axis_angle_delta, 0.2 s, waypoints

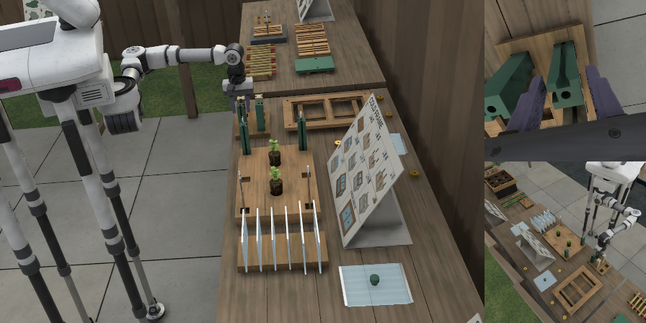R 655 239 117, 0 0 -100, -97 26 0, 44. Base. Camera 363 -1466 1058, 13 82 -56, 97 -23 -11

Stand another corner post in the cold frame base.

position: 0.0 0.0 -0.4; rotation: -0.05 -0.94 0.34 0.8; gripper: 0.4
base: 0.0 0.0 0.0
